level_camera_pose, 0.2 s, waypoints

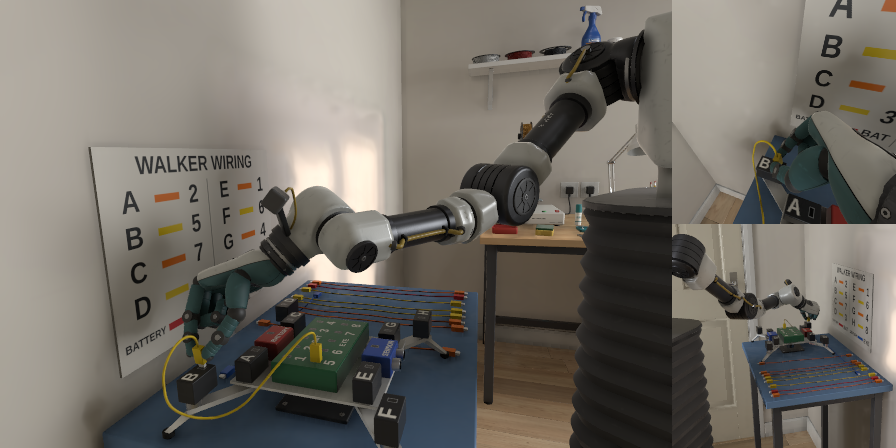R -173 222 455, -26 83 -50, -94 -9 33, 1, tips 18 35 124, 17 57 126, 7 45 62, -11 43 56, -22 42 51. Base. Camera 324, -1 16 99, 100 4 0
R457555364474583450406491533001t500500500i500500500m500500500r500500500l500500500 B500500500

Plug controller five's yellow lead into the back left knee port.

R457556364474582448406492534000t499515495i501485494l501499500
